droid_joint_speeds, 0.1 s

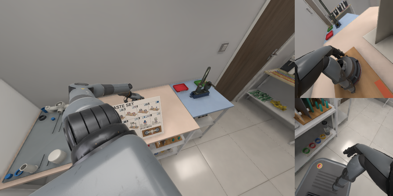R joints -15 13 -32 54 -149 17 -162, 191 -65 586, -37 37 -85, 90 -9 -43, 96, tips 17 -13 122, 29 106 123, 6 107 125, -18 107 121. L joints -16 73 -12 73 124 -32 -65, 383 614 863, 5 -2 -100, -97 24 -5, 96, tips 17 13 122, 29 -106 123, 6 -107 125, -13 -40 67. Torso joints 813. Base. Head 54 46. Camera 98 65 1569, 41 56 -72, 81 -59 0

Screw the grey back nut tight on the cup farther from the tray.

[0.01, 0.00, 0.00, -0.01, 0.01, 0.00, 0.00, 0.00, 0.000, 0.000, 0.000, 0.000, 0.000, 0.000, 0.000, 0.000, 0.000, 0.000, 0.000, 0.000, 0.04, 0.02, -0.07, 0.01, -0.07, 0.04, 0.07, 0.00, 0.000, 0.000, 0.000, 0.000, 0.000, 0.000, 0.000, 0.000, 0.000, 0.000, 0.000, 0.000, 0.000, 0.000, 0.000, 0.00, 0.00, 0.00]
